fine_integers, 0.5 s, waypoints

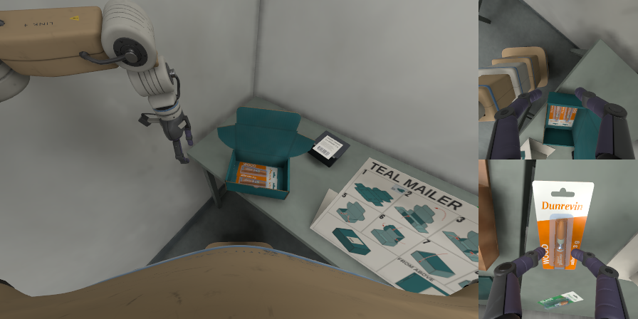R -17 -756 28, 22 -10 -97, 40 92 0, 41, tips 0 -29 146, 0 29 146. L 399 160 205, 0 -3 -100, 100 0 0, 53, tips 0 35 146, 0 -34 146. Base. Head 0 55. Camera 86 -3 604, 57 0 -82, 0 -100 0
-1690,-75562,2844,5899,28397,-713,4078,0,-2874,14582,0,2865,14610,39914,15967,20522,22086,22025,-359,5319,0,3532,14578,0,-3446,14644,0,0,0,-11,9606

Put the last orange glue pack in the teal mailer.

-1716,-75574,1838,5777,28443,-712,3068,0,-2353,14649,0,2364,14609,39895,16017,20518,22082,22020,-371,5368,0,3558,14581,0,-3482,14649,16,1,3,-7,9607
